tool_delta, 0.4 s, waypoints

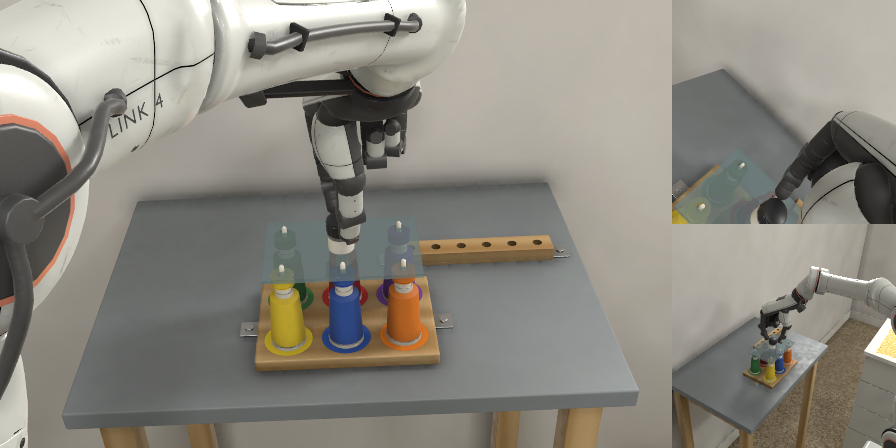R -16 468 726, 0 100 0, -21 -1 98, 17, tips 20 40 176, 23 94 178, 10 63 93, -14 59 83, -31 59 75. Camera 627, -3 55 83, 100 5 0

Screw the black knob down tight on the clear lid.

R500500501500500500485t481511500i519489500m500500504r500499504l500499503
